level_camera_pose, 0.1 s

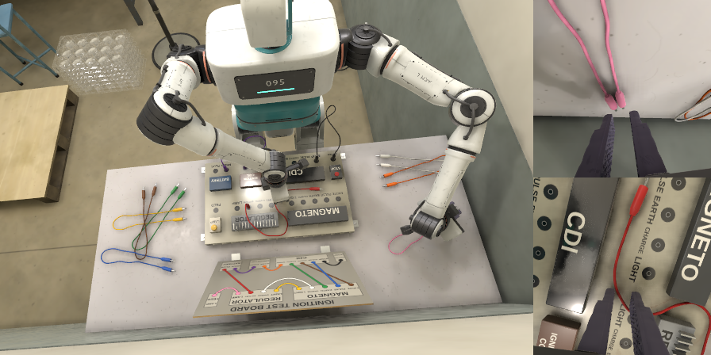R -40 964 310, 0 100 0, 21 0 -98, 22. L 518 970 249, 65 68 33, -45 0 89, 21. Base. Camera 1017, -8 93 36, 100 9 0
R490741327500600500521500402022 L629742312565568533455500589021 B500500500

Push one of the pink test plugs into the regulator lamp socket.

hold
